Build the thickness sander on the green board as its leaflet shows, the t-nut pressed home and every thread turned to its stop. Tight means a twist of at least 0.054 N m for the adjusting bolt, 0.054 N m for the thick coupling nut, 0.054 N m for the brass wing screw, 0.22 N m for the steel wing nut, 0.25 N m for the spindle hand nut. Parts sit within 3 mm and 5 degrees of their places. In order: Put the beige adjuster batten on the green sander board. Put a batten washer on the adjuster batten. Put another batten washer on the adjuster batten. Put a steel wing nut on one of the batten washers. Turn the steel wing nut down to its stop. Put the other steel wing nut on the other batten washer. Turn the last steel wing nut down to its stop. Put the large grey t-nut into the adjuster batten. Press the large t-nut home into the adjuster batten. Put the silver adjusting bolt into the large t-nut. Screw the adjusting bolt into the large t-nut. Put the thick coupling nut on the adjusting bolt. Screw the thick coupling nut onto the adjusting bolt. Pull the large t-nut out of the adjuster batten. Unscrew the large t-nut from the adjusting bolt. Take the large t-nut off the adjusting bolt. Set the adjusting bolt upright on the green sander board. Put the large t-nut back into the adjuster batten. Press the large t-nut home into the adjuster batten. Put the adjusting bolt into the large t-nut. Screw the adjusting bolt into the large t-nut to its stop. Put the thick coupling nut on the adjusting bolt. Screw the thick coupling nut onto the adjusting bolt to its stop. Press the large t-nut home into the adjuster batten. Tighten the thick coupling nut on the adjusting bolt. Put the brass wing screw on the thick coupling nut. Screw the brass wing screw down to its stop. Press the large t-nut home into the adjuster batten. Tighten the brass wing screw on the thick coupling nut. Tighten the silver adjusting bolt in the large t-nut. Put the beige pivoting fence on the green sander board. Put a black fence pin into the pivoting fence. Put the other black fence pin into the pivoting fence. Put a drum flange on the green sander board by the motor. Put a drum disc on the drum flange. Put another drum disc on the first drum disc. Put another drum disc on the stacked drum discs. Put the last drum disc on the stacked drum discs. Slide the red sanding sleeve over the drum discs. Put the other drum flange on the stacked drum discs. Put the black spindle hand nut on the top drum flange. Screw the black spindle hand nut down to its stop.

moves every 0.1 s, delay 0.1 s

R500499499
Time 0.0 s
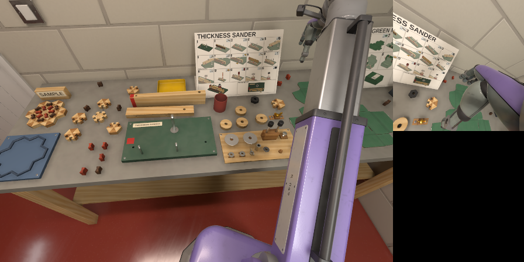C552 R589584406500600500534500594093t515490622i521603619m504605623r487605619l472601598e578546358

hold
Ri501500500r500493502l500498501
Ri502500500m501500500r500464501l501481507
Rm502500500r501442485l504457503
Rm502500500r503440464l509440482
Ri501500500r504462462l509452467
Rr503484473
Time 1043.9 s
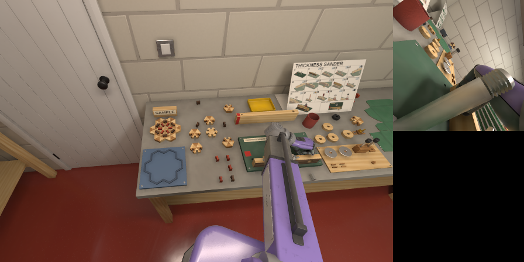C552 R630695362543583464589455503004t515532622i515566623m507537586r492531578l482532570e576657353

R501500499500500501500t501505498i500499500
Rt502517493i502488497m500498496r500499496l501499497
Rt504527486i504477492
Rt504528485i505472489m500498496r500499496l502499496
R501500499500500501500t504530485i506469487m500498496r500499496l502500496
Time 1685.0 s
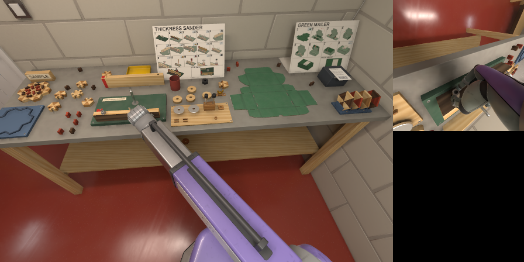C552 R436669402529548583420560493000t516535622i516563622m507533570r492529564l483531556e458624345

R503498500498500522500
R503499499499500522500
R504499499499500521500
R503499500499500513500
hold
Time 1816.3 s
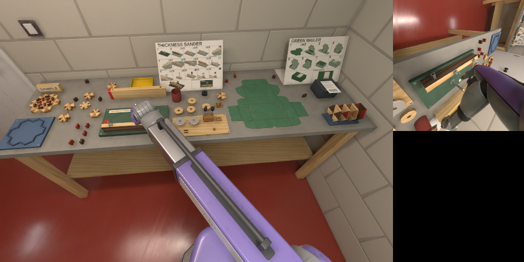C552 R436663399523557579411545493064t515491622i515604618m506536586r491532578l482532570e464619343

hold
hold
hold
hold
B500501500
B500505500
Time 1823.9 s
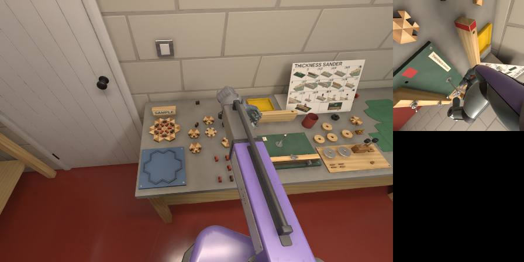C552 R570668383560541431548551571013t517525604i518570605m506536587r492532578l482532570e529628372

R563500482504527487500
R563503483503526487500
R563505483502525487500
R562509483500522490500
R561514482498518493500
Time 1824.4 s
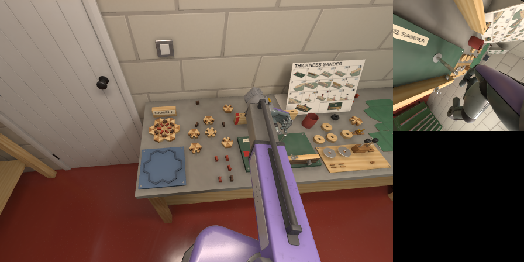C552 R600670374531535412583534543013t517525604i518570605m506536587r492532578l482532570e557635380

R559520482497514496500
R556527482496512499500
R548535485494509501500
R539541489493507502500
R525540491494504502500
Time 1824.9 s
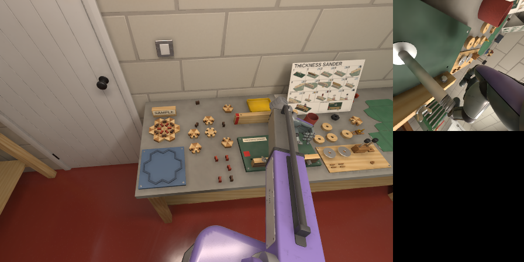C552 R625683366512527404592534521013t517525604i518570605m506536587r492532578l482532570e586648383

R512534493495502502500
R503519495
R500507498
hold
hold
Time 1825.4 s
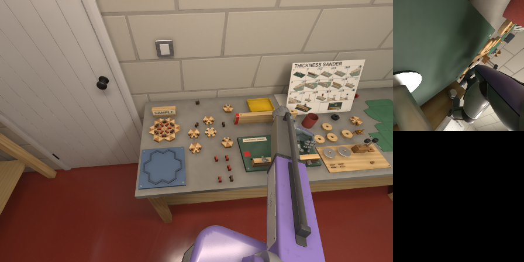C552 R630694364508521403592537516013t517525604i518570605m506536587r492532578l482532570e594662385

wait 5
R500499498
hold
hold
hold
R500501495t500499500i499501500
R500503492
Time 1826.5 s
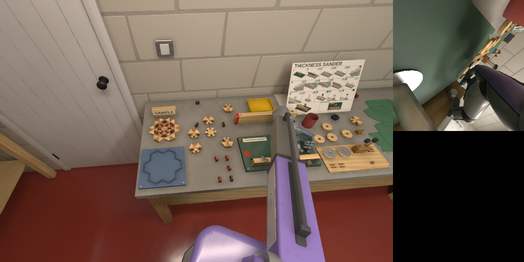C552 R630694364508522403592537516013t517525604i518570605m506536587r492532578l482532570e594662384

R501503491
R501502493
R501501493
R501500493
R501499494
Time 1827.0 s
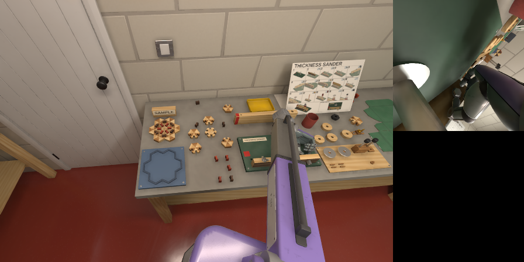C552 R630696360508522403592537516014t517524604i517571605m506536587r492532578l482532570e594664381

R501499495
hold
Rt500499501
R500499497500500500500
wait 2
R501499500
R501499502t499498502
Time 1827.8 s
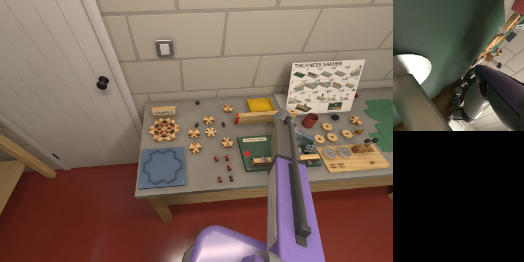C552 R630696359508521403592537515014t517524603i517571605m506536587r492532578l482532570e594664380

R501499502
R500499502t499500500
Rt500501499
hold
hold
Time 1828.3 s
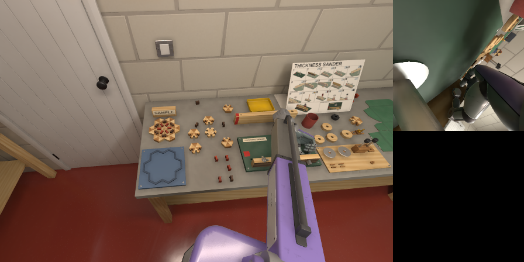C552 R630695360508522403592537516014t517524604i517571605m506536587r492532578l482532570e594664381

Rt501502500i501498500
Rt501505500i501495500
hold
Ri500496500
Rt500498499i500499499
Rt500501499i500496498m500499498r500499498l501500499
Rt500501500i500499500m500501500r500499500l501501501
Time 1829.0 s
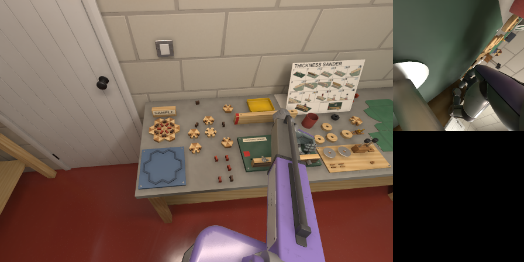C552 R630695360508522403592537516008t518528604i518566605m506536587r492532578l482532570e594664381

Rt500500501i500499500m500501500l500501500
Rt500501501i500501501m500501501l500501501
Rt500501500i500501500
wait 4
R500499498
R501499497
R501499497
R501500497
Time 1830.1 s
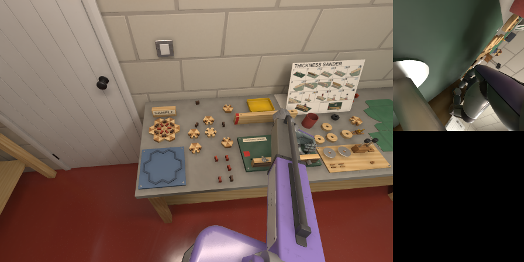C552 R630695360508522403592537516006t517530604i518566605m507537587r492531578l482533570e594664381

hold
R500499498
hold
hold
hold
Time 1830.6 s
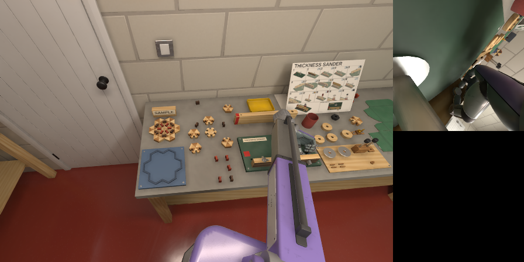C552 R630695360508522403592537516006t517530604i518566605m507537587r492531578l482533570e594664381

R500500501
R500500502
R500500503
hold
hold
hold
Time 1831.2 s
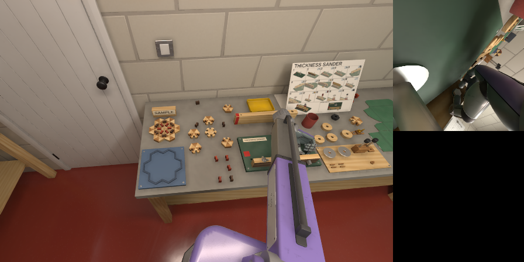C552 R630696361508522403592537516006t517530604i518566605m507537587r492531578l482533570e594664382

Rt500502500i500498500
Rr500500499
Rt500504498i500496498m500498496r500499497l501499497
Rt500500501i500499500m499500500r500500499l500500501
Rt500501499i500498499m500499500r500500499l501500500
R500499500i500501501m500501502r500501501l500500502
Rt500500501
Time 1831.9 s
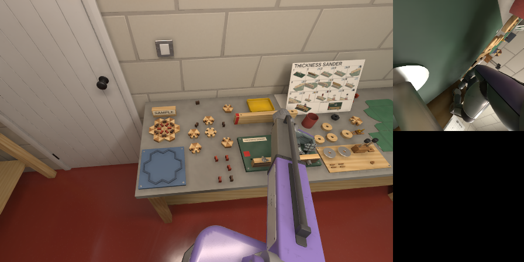C552 R630696361508522403592537516002t517532603i518562604m506536586r492531577l482532570e594664382

Rt500500501l500500501
hold
hold
R500499497
R500499496
R500499496
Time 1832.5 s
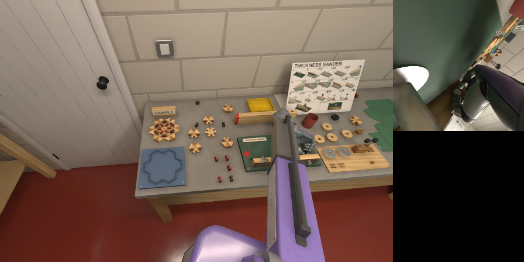C552 R630696361508522403592537516002t517532604i518563605m506536587r492532578l482532570e594664382

R501499497
R501500497
hold
R500499498
hold
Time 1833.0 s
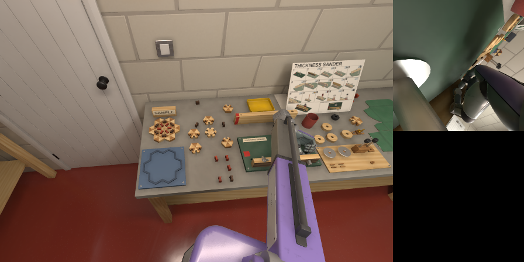C552 R630696360508522403592537516002t517532604i518563605m506536587r492532578l482532570e594664381

hold
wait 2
R500499497
R501499496
hold
hold
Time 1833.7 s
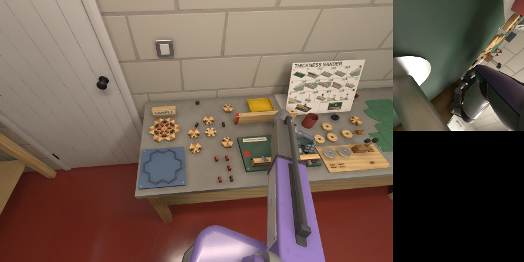C552 R630696359508522403592537516002t517533603i518564605m506536587r492532578l482532570e594664380

hold
hold
Ri499499499
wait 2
R501500496i500499500
Rt501499502
R501500496
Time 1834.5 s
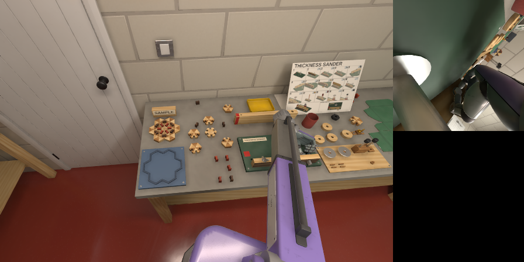C552 R630696359508521403592537516002t517533603i518564605m506536587r492532578l482532570e594664380

hold
hold
hold
hold
R501499495
R501499494t501498503
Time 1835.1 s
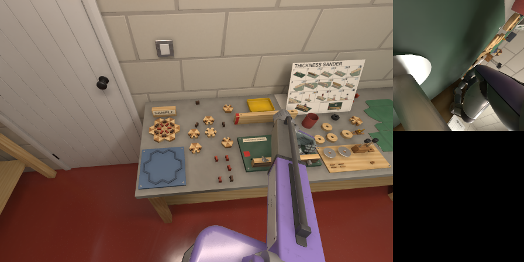C552 R630696359508522403592537516002t518533603i518563605m506536587r492532578l482532570e594664380

Rt500498503
hold
hold
Rt500498504
Ri500498500
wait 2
R501500496t500497504
R501500498t499497504i500498499
R501500500
R500500500
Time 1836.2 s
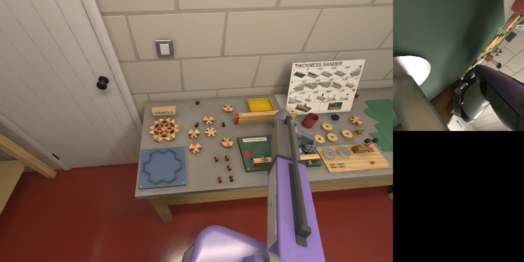C552 R630696359508521403592537516002t517532605i518563605m506536587r492532578l482532570e594664380

Ri500499499
R500499498i500501500
Rt500498501
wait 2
Rt500494502i499503501
Rt499490501i499507501
Rt499488501
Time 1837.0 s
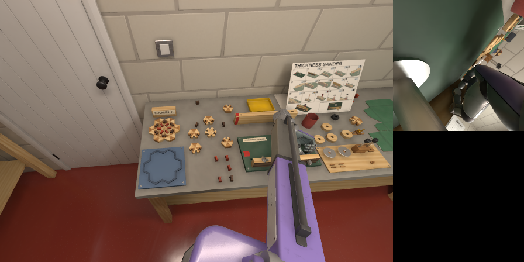C552 R630696360508522403592537516003t517532605i518564605m506537587r492532578l482532570e594664381

Rt500494499
R500499499t500497499
Rt501500499
R500499500t500502499
R500499502t500503499
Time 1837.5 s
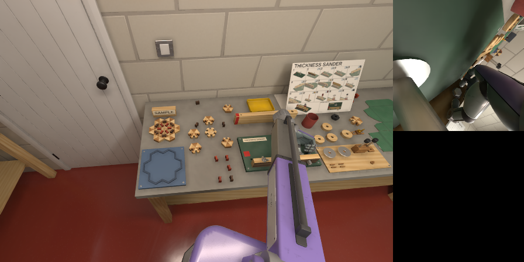C552 R630696360508522403592537516016t517522605i517570606m506537587r492532578l482532570e594664381

R500499504
R500500505
R500500503
R500499501
hold
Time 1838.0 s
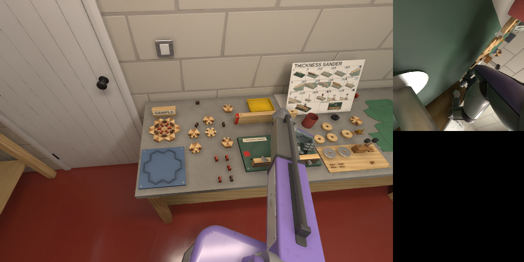C552 R630696362508522403592537516013t517525604i517570606m506537587r492532578l482532570e594664383

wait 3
R500500497t500503500i500498500
R501500494t500502499i500497499r500500499l501500500
R501499493t500504499i501495498m500498496r500499496l501500497
R501499494t500501500i500499500m499500500r499500500l500501500
R501499496i500499500m500500501l500500501
R501500497t500500501i499501501r500500502
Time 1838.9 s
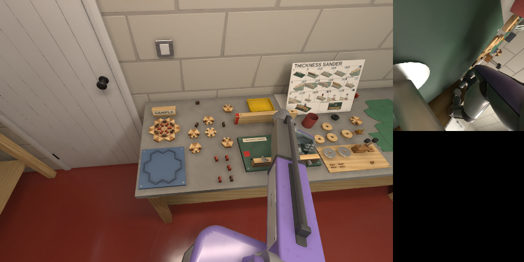C552 R630696360508522403592537516007t517528603i518566604m506535585r491531576l482532569e594664381

R500499498i500501500l501500501
hold
R500499499
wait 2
Rt500504500i500497500
R500499499500500499500t500505500i500496500
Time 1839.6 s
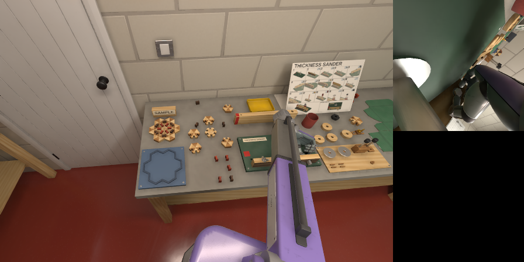C552 R630696359508522403592537516008t517528604i518567605m506536587r492531579l482532570e594664381

Rt500501500i500495500
Rt501499499i501495499
Ri500498499
Rt500503499i500499499m500500499r500500498l500500499
R500499499500500501500t500506498i500497498m500498496r500499496l501499497
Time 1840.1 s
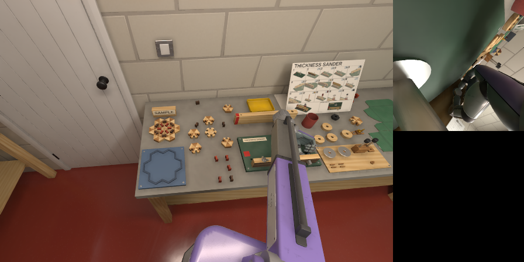C552 R630696360508521403592536516006t518528604i518562605m506536587r492531579l482532570e594664381

Rr500499496l502499496
Rt500506498i501495498m500498496r500499496l502500496
Rm500498496r500499496l502500496
Rm500498496r500499496l501499496
Ri500497499m500499496r500499496l501499496
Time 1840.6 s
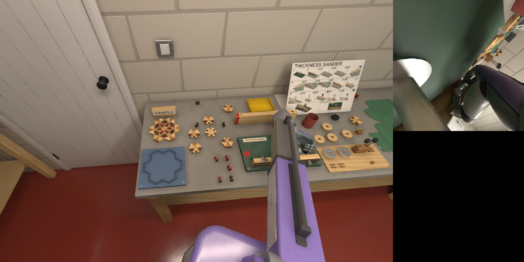C552 R630696360508521403592537516002t517530605i519561604m507534582r492530574l483531565e594664381

Rm500499496r500499496l501499496
Rt500505497m500499496r500499496l501500497
Rm500499496r500499496l500500498
Rm500499496r500499496l500500498
Rt500504496m500500497r500500496l500501498
R502500497m500500497
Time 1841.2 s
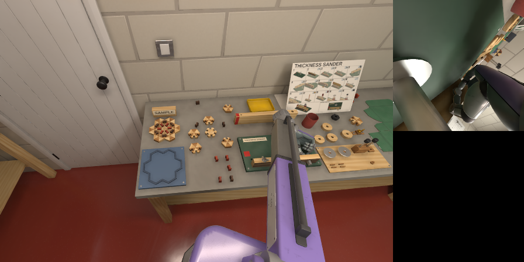C552 R630696360508521403592537516000t517531605i518561604m507531574r492528568l483530559e594664381

R502500496m500501498r500500497
R502500495m500501498r500500497
Rm500501498
Rt500504497
hold
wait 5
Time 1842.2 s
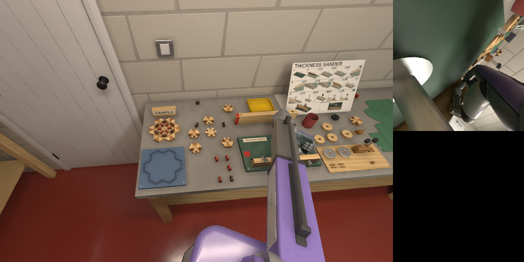C552 R630696359508521403592537516001t518531605i518562604m507533570r492528564l483531556e594664380

Ri501497500
hold
hold
Rt500504496
hold
hold
